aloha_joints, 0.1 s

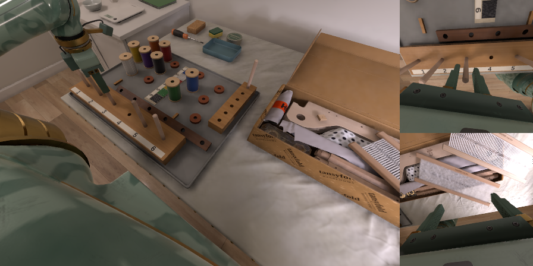R joints 152 -10 121 77 10 103 95, 537 -430 324, 0 0 -100, 0 -100 0, 110. L joints 128 109 -103 120 132 -126 40, 331 520 127, -1 1 -100, -28 -96 -1, 30. Torso joints 185. Base. Head 36 57. Camera 195 42 462, 44 32 -84, 59 -80 0
[2.237, 1.909, -1.804, 2.101, 2.298, -2.204, 0.696, 0.27, 2.654, -0.173, 2.104, 1.352, 0.167, 1.789, 1.667, 1.00, 0.185, 0.000, 0.000, 0.000, 0.635, 0.998]

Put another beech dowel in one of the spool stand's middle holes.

[2.235, 1.910, -1.804, 2.103, 2.298, -2.203, 0.696, 0.27, 2.654, -0.173, 2.105, 1.353, 0.167, 1.789, 1.667, 1.00, 0.184, 0.000, 0.000, 0.000, 0.635, 0.997]
